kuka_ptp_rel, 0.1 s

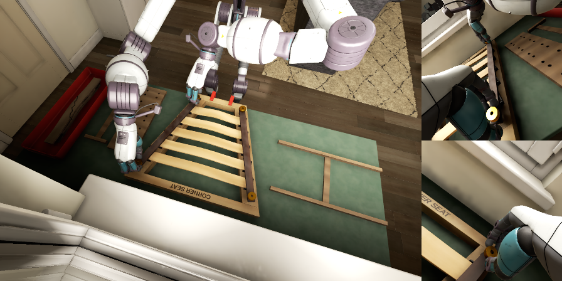R joints 78 26 -31 85 28 -79 24, 917 -217 80, 0 0 -100, 100 2 0, 19, tips 19 39 152, 34 79 154, 8 78 154. L joints 119 24 -106 128 40 -85 103, 564 -82 82, 0 0 -100, -99 13 0, 35, tips 21 -23 153, 33 -79 154, 9 -79 154. Torso joints 371. Base. Camera 1154 88 789, -47 -7 -88, -21 98 3

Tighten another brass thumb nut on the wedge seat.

R: GRIP(3.4)
L: PTP_REL {A1 0.03, A2 0.00, A3 -0.04, A4 0.09, A5 -0.08, A6 0.25, A7 -0.32}
L: GRIP(33.2)
L: SET_index({index_x 0.0, index_y 1.2, index_z 0.0})
L: SET_middle({middle_x -0.2, middle_y -3.2, middle_z 1.1})
